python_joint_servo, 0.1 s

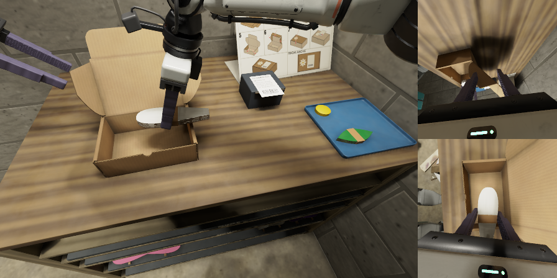R joints 106 7 -101 72 -65 71 -25, 501 78 941, 1 29 -96, 100 -5 -1, 57. L joints 100 54 -95 53 136 -84 96, 593 336 1005, 20 -67 -71, 98 17 11, 58. Torso joints 298. Base. Head -3 50. Camera 147 -4 1263, 64 -3 -77, -5 -100 0
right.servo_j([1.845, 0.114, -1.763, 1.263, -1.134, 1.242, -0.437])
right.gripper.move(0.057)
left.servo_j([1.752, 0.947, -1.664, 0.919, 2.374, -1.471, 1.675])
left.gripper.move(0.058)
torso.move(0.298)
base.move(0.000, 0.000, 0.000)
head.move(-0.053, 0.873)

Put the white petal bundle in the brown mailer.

right.servo_j([1.807, -0.054, -1.728, 1.071, -1.126, 1.287, -0.576])
right.gripper.move(0.043)
left.servo_j([1.751, 0.947, -1.664, 0.918, 2.375, -1.472, 1.675])
head.move(-0.051, 0.872)
